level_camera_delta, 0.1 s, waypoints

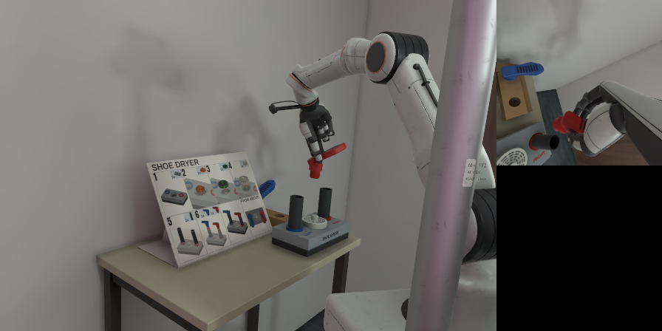R 255 208 1335, 36 93 -5, 15 0 99, 41, tips 21 35 177, 33 96 178, 9 98 178, -14 61 79, -31 59 72. Camera 481, 1 19 98, 100 -6 0

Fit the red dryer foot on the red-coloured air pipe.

R506501493499511498486t502525494i498488497m499487496r500500500l501500500
